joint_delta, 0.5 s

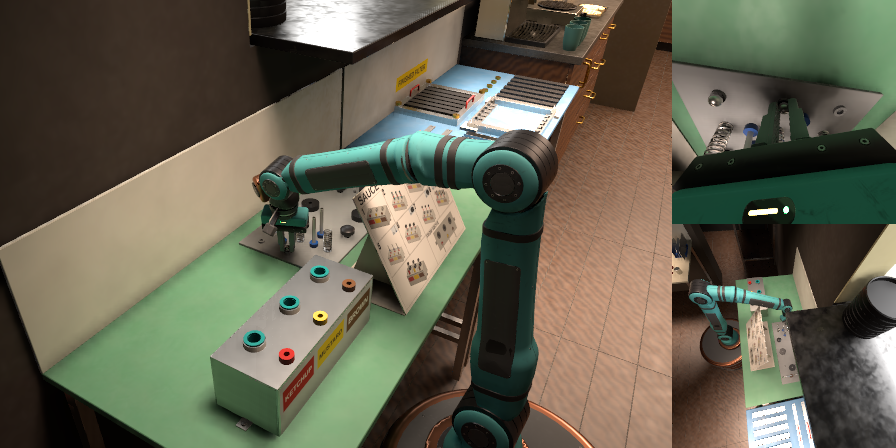R joints 4 2 112 -10 62 67, 660 -79 827, 6 -16 -98, 92 40 -1, 14. Base. Camera -27 892 1666, 41 -73 -54, -86 -51 3

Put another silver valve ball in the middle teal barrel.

R473454481523559427486 B500500500
